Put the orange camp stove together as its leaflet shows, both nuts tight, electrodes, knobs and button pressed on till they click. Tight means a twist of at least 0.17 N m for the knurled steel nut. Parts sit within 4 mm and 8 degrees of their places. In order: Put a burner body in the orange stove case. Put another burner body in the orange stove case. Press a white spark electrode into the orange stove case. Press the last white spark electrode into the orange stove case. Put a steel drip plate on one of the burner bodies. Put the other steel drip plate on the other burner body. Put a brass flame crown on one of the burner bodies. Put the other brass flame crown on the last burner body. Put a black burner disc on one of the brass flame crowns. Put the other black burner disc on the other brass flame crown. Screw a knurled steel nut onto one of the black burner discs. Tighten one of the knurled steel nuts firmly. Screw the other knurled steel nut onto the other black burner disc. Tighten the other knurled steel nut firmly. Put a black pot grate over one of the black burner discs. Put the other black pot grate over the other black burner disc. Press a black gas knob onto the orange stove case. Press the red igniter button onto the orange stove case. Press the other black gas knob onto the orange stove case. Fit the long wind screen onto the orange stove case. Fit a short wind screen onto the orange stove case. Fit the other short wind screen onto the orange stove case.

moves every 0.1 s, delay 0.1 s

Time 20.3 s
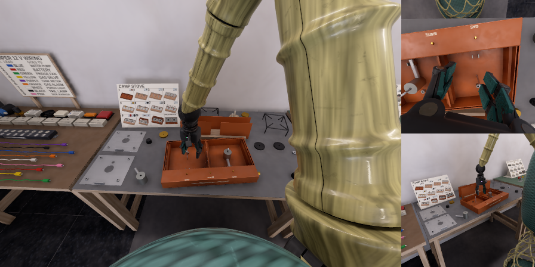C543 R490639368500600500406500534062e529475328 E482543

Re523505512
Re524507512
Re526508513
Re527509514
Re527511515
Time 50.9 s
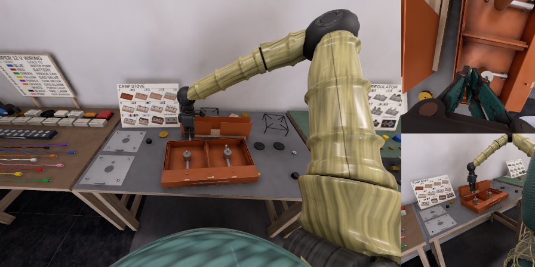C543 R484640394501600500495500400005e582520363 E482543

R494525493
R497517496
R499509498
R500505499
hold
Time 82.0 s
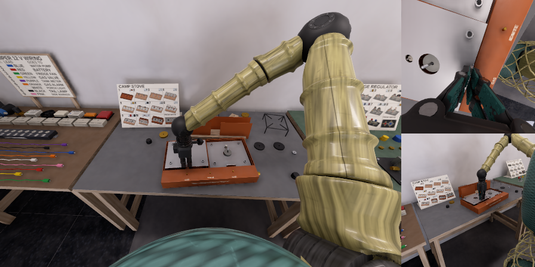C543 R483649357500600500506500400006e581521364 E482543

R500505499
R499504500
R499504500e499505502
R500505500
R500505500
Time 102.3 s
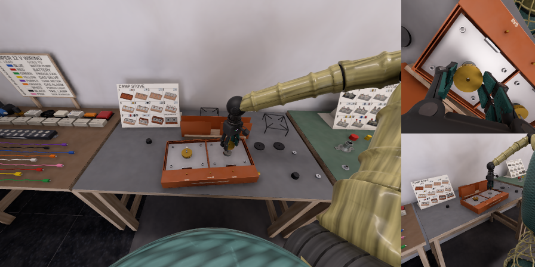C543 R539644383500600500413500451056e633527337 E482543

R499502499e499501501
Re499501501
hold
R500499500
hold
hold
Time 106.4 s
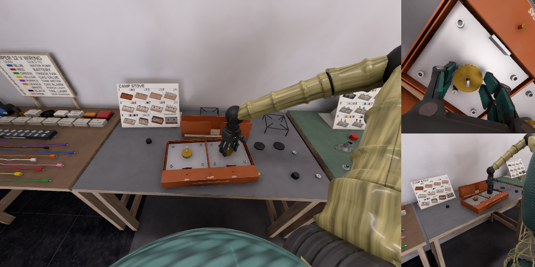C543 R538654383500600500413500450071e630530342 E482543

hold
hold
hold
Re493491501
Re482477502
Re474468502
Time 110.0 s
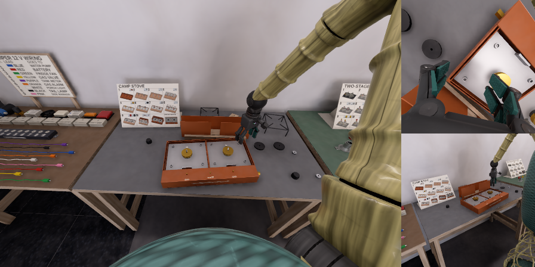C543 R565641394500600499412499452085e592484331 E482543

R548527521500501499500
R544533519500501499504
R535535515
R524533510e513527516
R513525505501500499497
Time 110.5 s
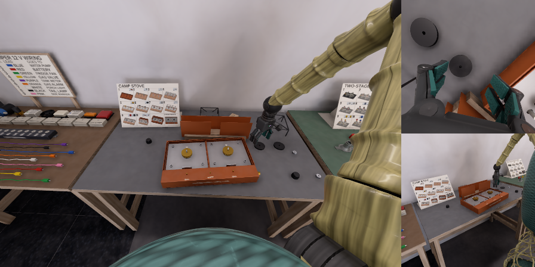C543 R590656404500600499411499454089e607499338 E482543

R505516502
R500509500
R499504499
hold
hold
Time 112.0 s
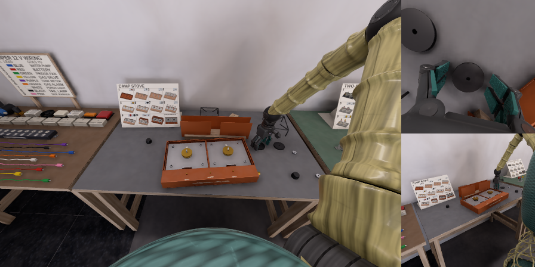C543 R594670406500600500411500455086e608509345 E482543

hold
hold
hold
hold
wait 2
R499493500
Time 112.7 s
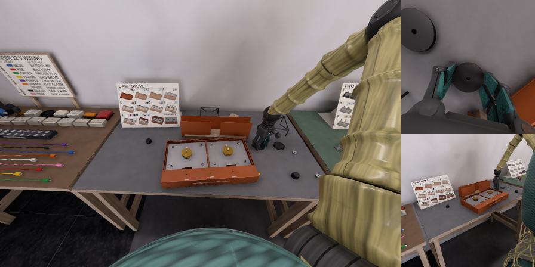C543 R594670406500600499411500455062e608509345 E482543

R497484499
R491471497
R483461495
R470457492
R459459490e480469484
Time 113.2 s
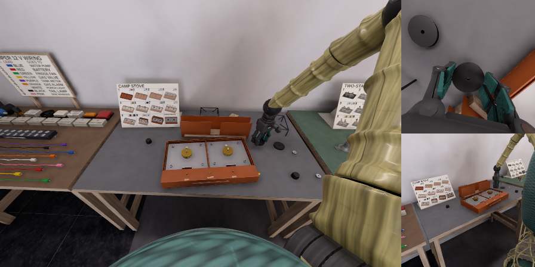C543 R588656405500600500411500455062e606501339 E482543

R451467488500499500500
R446476487
R442485486
R439490485499499500500
R440493485e461490503
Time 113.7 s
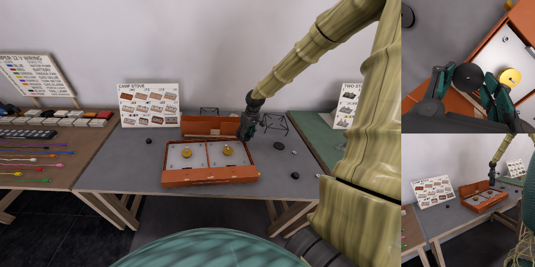C543 R560642398500600500411500454062e589486335 E482543

R440494485
R440494485
R440495486500499501500
R439496486
R440497485
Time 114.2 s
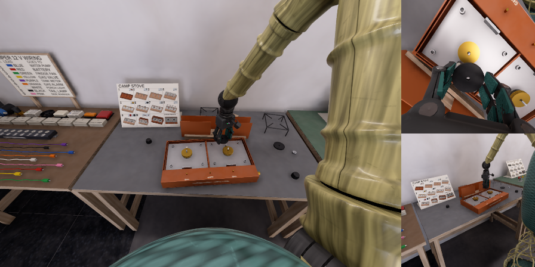C543 R527639391501600500412501453062e565480336 E482543

R440499485500499501500e462499501
R440500485
R443503486
R447505487499499501500
R456507489
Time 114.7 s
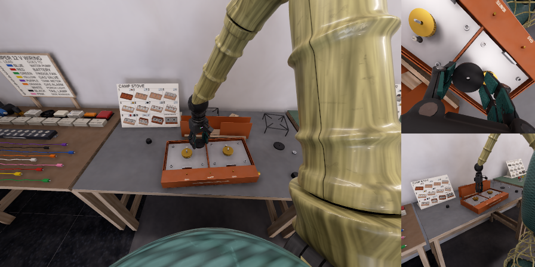C543 R496640383500600500413500452062e541479335 E482543

R467508492
R479509495
R487508497
R494506498
R498504500
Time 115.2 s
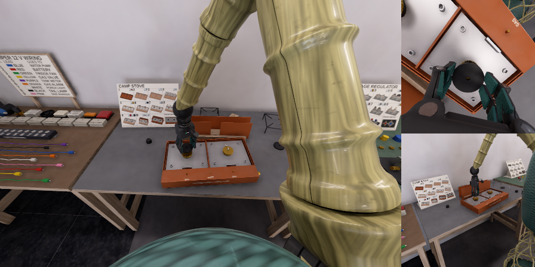C543 R482644379500600499413499451062e527483337 E482543

hold
R500500500
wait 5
R500500500
hold
hold
hold
hold
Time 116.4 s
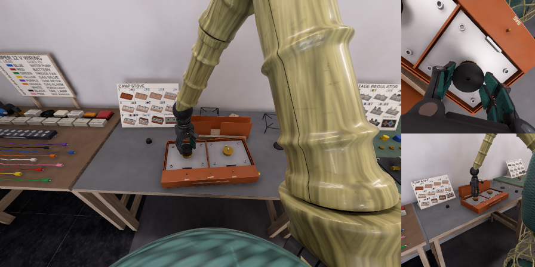C543 R482645380500600499413499451062e527484337 E482543

R501500499
R501501499501500499500
hold
R499502499
R500504499
R500505500
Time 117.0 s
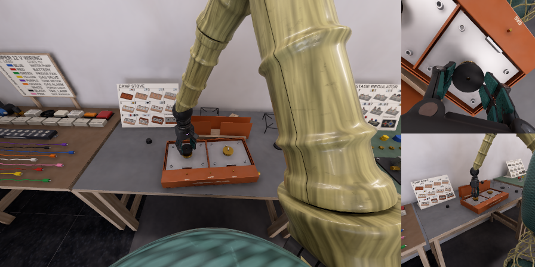C543 R482646379500600500413500451062e525484337 E482543

R500505500
R500505500
R500505500
R500505500
R500506500
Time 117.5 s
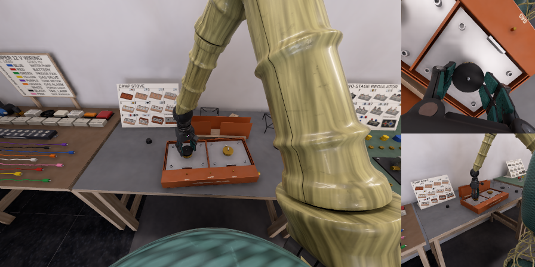C543 R482649379500600500413500451062e523485338 E482543

R500505499
R500505500
R500505500
R500504500
R500500500
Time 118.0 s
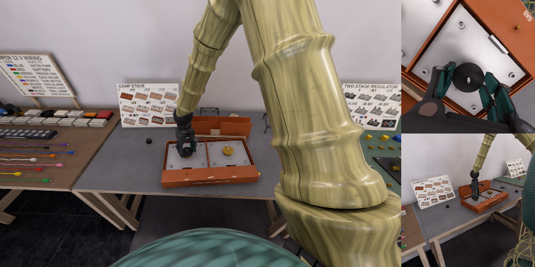C543 R482652380500600500413500451062e522487340 E482543

hold
hold
hold
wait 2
R500500500500500500515
hold
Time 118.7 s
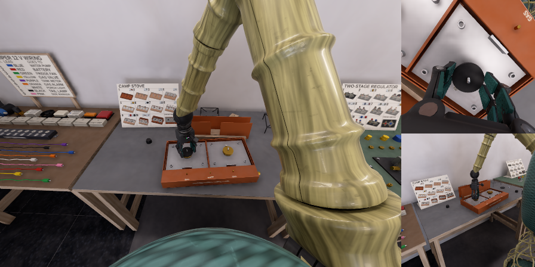C543 R482652379500600500413500451062e522487340 E482543

hold
hold
hold
hold
R499494499
R499488499
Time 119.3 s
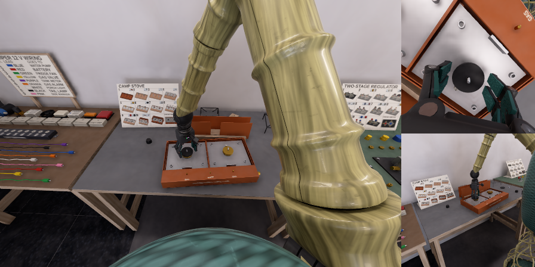C543 R482652380500600500413500451077e522487340 E482543

R500481499
R501477500
R500480500
R500487500
R499493500
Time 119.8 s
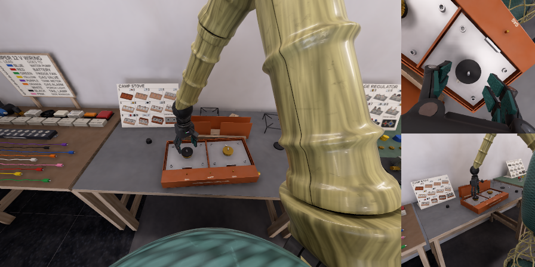C543 R482642379500600500413500451077e526481335 E482543

hold
R500499500
hold
hold
hold
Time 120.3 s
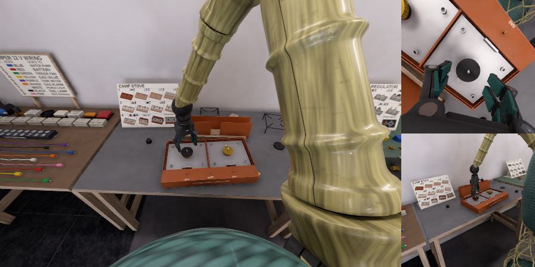C543 R482640380500600500413500451077e527480334 E482543

B501500496
B503500485
B505500469
R502500500 B507500455
B509499443
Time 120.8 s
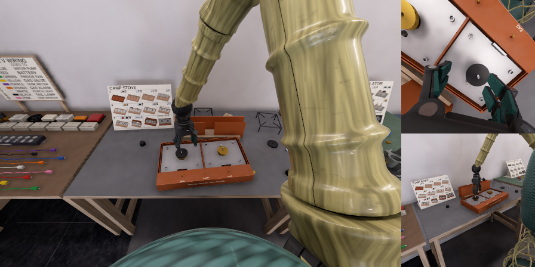C543 R482640379501600500413501451077e526480334 E482543

R502500500 B511499435
B511499432
B511499432
B511499437
B509499447
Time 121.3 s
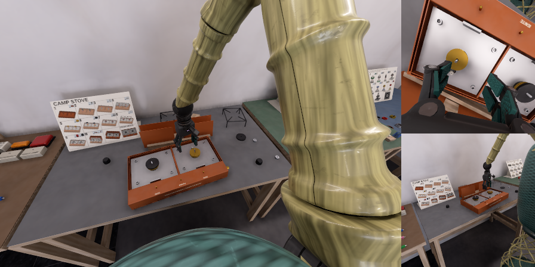C543 R483640380500600500413500451077e525480334 E482543

B507500460
R498499499 B504500475
B502500489
R498499499
R498500500
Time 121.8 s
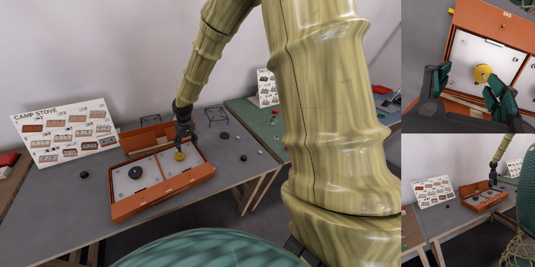C543 R482640380500600500413500451077e528480334 E482543

hold
hold
R501500500
R505501504
R512503510500500500505
R523505520
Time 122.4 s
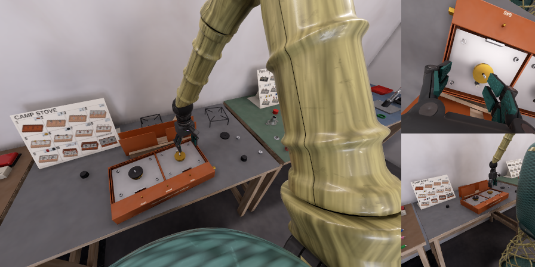C543 R483640380500600500413500451077e528481335 E482543

R534508529
R541510535500499500500
R545511538500499500503
R547511539
R548512540e538519519
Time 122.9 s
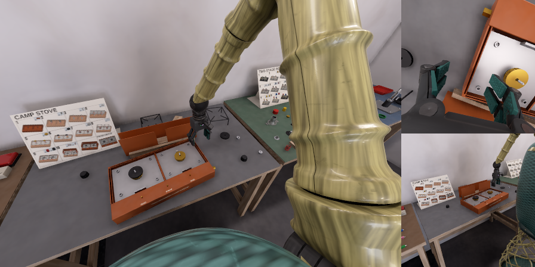C543 R502645396500600500413500450086e543487343 E482543

R547512540e538521518
R547514539
R546517539501499500500
R544521537
R538523532
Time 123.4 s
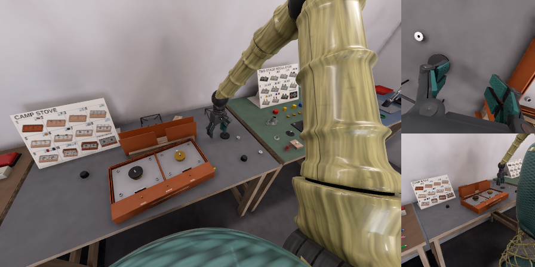C543 R528653418499600499414499450085e564500354 E482543

R530523526
R519519517
R509515508501499499500
R502508503
R500503500
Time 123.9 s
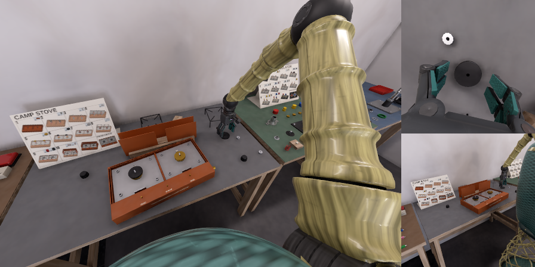C543 R543664430500600499414499449085e572512361 E482543

R499500500
hold
R498500500
hold
hold
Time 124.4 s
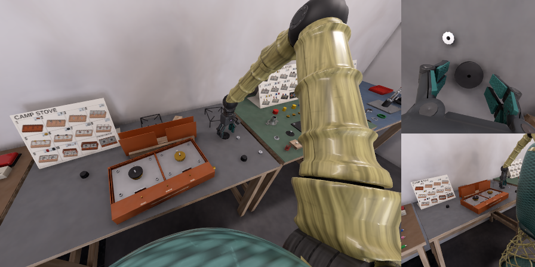C543 R543665430500600500414500449085e572513361 E482543

R499503499
R498507499
R498510500
R499509500
R500506499
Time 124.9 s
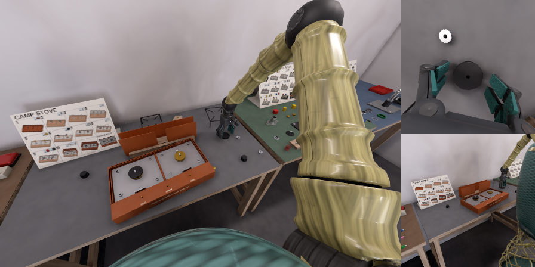C543 R542668430500600500414500449085e571515363 E482543

hold
hold
R500499500500501500467
hold
hold
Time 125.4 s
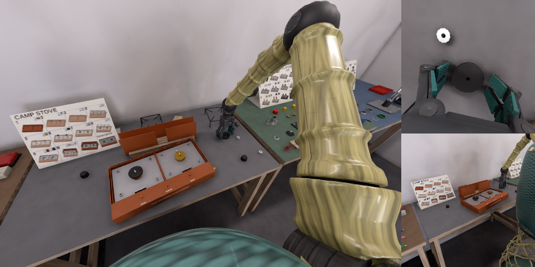C543 R542670430500600500414500449078e570516363 E482543

hold
R499500499
hold
hold
hold
R497493498
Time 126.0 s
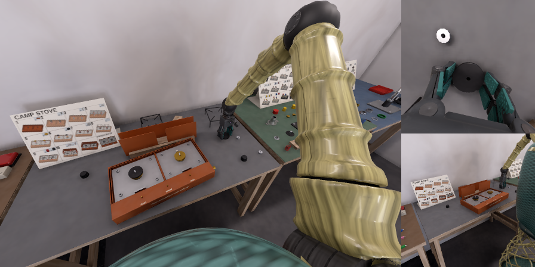C543 R542670430500600500414500449064e570516363 E482543

R493485494500499500500e504490494
R483476486500498500500e498480489
R472470477
R462468470500498500500
R456471465499497500500
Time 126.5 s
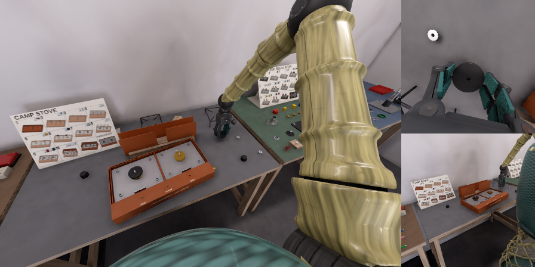C543 R533659423500600501415500448064e568507358 E482543

R454475462499496500500
R453478462499497500500
R452481461499497500500
R451483460499496500500e471480482
R451485460500496500500e471482482
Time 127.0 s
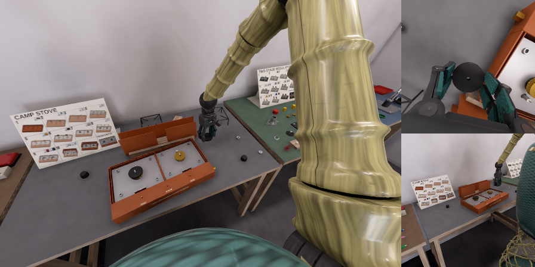C543 R508647402500600500418500442064e551491348 E482543

R451487460500497501500e468484482
R452490461499497501500e467487483
R453493463499497500500e468491485
R459497468499497500500e471495488
R468502474e476498491
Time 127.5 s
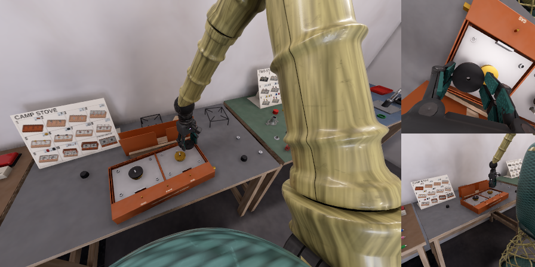C543 R482641381501600500422501437064e532483338 E482543

R478505482500499501500
R486506489500499501500
R493505495
R498504498
R499502500
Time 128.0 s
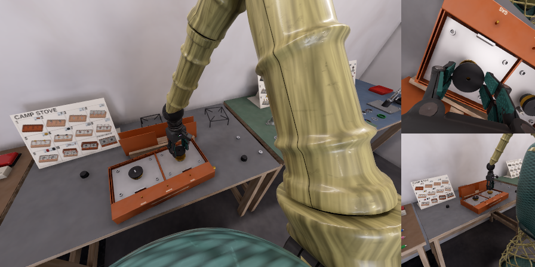C543 R473644374500600500423500436064e522483335 E482543

hold
hold
R501500500
R501500500
hold
hold
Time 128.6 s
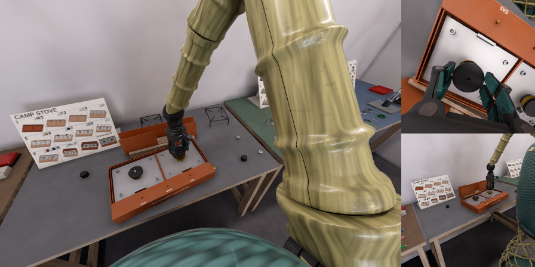C543 R473644374500600500423500436064e522483335 E482543

hold
R500501500500499500500
R500503500
R500505499
R500505499
R500505500
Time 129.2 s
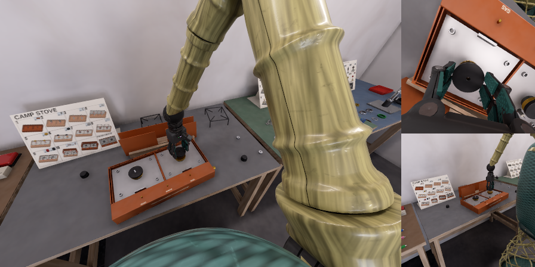C543 R473646374500600500424500435064e521484336 E482543

R500505500
R500505500
R500505500
R500505499
R500505499
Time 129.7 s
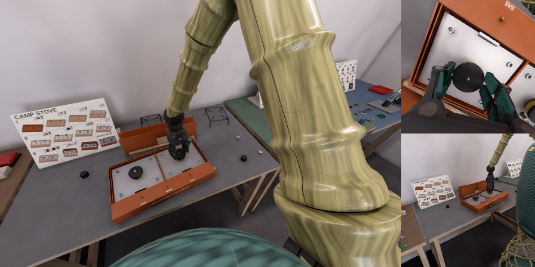C543 R473649374500600500424500435064e520486337 E482543

R500505500
R500505500
R499505500
R499505500
R500499500
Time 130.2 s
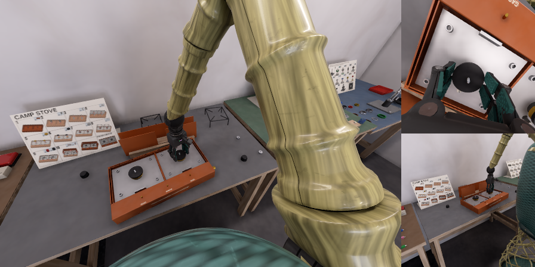C543 R473652374500600500424500435064e518488339 E482543

hold
R500500500
hold
hold
hold
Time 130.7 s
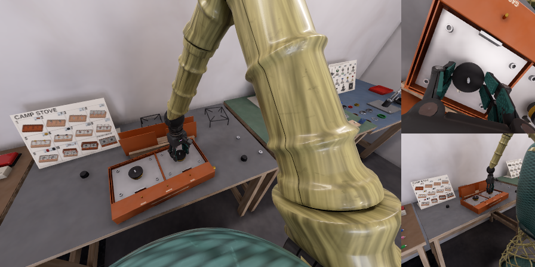C543 R473651374500600500424500435064e518488339 E482543

R500500500500500500514
hold
hold
hold
hold
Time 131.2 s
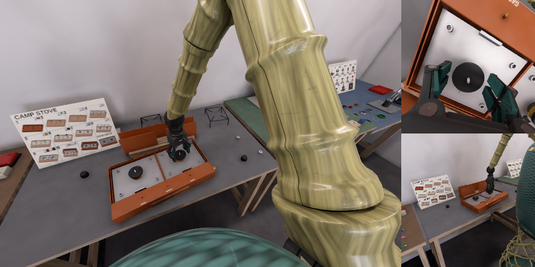C543 R473652374500600500424500435078e518488339 E482543

hold
R502493500
R506485501500499500503
R520478503500497500500
R536476505500495500492
R550481508500494500500
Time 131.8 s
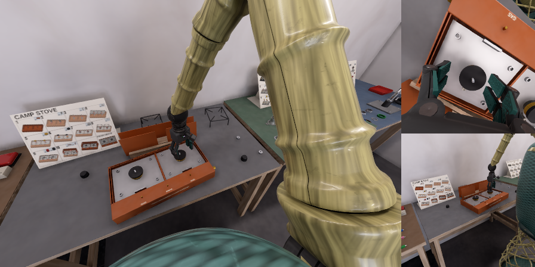C543 R479644375500600500426500433081e524484337 E482543

R558488510500493500483
R561494510500492500500
R562498510500492499494e556499502
R563502510500492499500e555503502
R562505511500491499494
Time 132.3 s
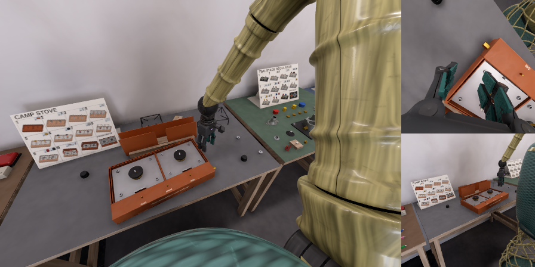C543 R511640380499600500436499423056e554479336 E482543

R562508511500491499500
R561509510500492499500
R562511509500492499500
R562513510500492499500
R561515511500492499500e548517498
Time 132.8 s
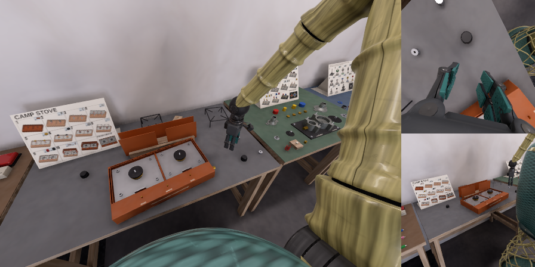C543 R545645386499600499450499414050e582484335 E482543

R560516511500492499500e547519497
R560518510501493499500e545521496
R558520509501493499500
R551521508500493499500
R542520507500494499500
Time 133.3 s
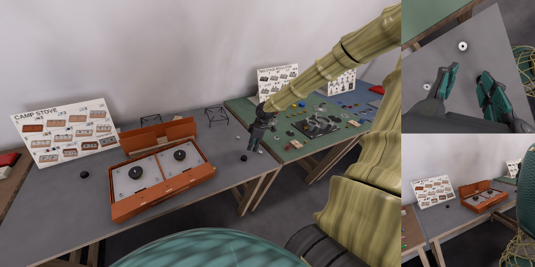C543 R580656391499600499464499407050e614499333 E482543

R528517505
R515513503501498499500
R505508501
R501503501
hold
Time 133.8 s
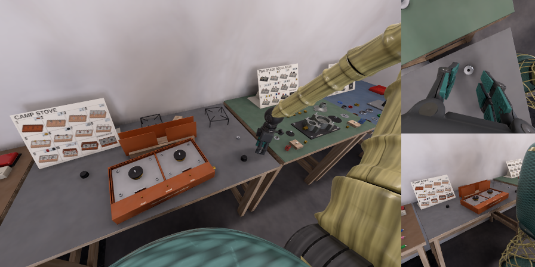C543 R588663393499600500468499405050e619504334 E482543

R500500500
hold
hold
R503504499500500500503
R506510498500500499490
R505513498
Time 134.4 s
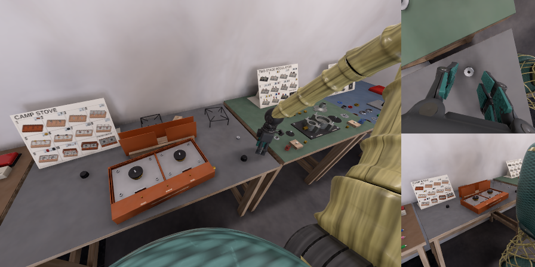C543 R590664393500600500468500405053e618504334 E482543

R502512499e502509506
R500507499e503507503
Re501503501
hold
R499499500
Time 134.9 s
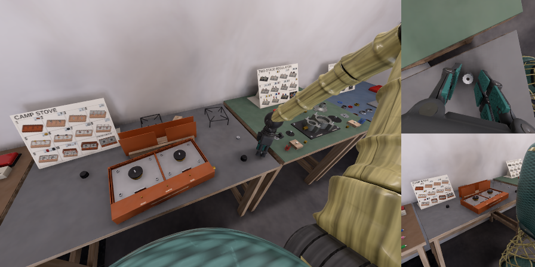C543 R591669392500600500468500405040e618507337 E482543

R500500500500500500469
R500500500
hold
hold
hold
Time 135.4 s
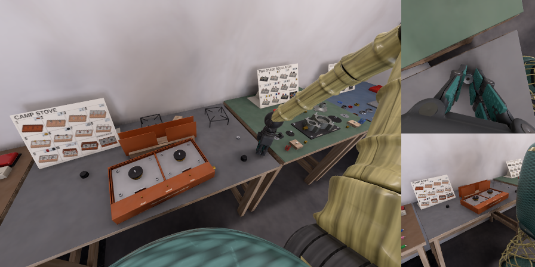C543 R591669392500600500468500405018e618507337 E482543

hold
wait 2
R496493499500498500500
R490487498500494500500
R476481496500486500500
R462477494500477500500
